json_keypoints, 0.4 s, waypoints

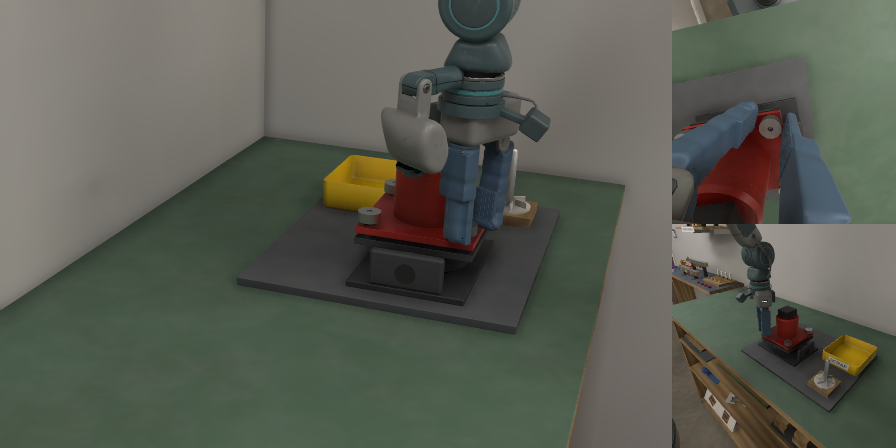R 511 157 89, 0 0 -100, 19 98 0, 34. Camera 40 1086 488, 53 -77 -36, -82 -58 4
{"arm": {"points": [511.1, 156.8, 209.5, 505.7, 130.2, 89.5, 515.8, 183.1, 89.4]}}

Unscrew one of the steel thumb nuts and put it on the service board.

{"arm": {"points": [524.1, 153.7, 209.2, 500.3, 139.9, 89.4, 546.4, 167.7, 89.1]}}
